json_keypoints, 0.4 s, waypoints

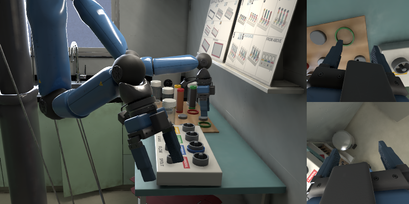R 376 -486 178, 34 -32 -88, -68 -73 0, 94. L 633 143 95, 11 -4 -99, -36 -93 0, 69. Base. Camera 310 -1028 486, 7 96 -28, 100 -7 2
{"right": {"points": [335.2, -446.9, 283.4, 415.2, -443.7, 177.4, 337.7, -527.3, 177.7]}, "left": {"points": [620.0, 147.4, 213.7, 616.9, 101.2, 94.4, 648.8, 184.2, 94.6]}, "base": [0.0, 0.0, 0.000]}

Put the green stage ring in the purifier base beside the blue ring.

{"right": {"points": [334.9, -447.1, 283.3, 414.9, -444.0, 177.3, 337.4, -527.6, 177.6]}, "left": {"points": [631.0, 185.1, 174.2, 631.2, 139.0, 54.8, 659.0, 223.4, 55.3]}, "base": [0.2, -0.6, 0.000]}
